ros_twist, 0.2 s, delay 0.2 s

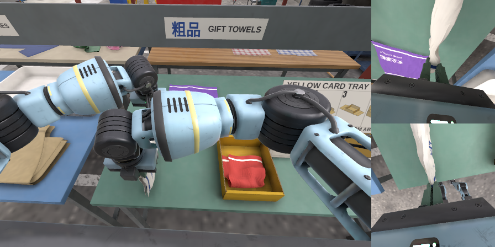R 345 138 950, 10 1 -99, 2 -100 0, 3. L 591 145 953, 28 2 -96, -2 100 1, 13. Base. Camera 142 4 1397, 66 3 -75, 5 -100 0

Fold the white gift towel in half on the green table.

right_twist: {linear: {x: -0.003, y: -0.043, z: -0.022}, angular: {x: 0.03, y: -0.01, z: 0.00}}
right_gripper: {position: 0.006}
left_twist: {linear: {x: 0.002, y: -0.044, z: -0.024}, angular: {x: 0.00, y: 0.00, z: 0.00}}
left_gripper: {position: 0.007}
cmd_vel: {linear: {x: 0.000, y: 0.000}, angular: {z: 0.00}}
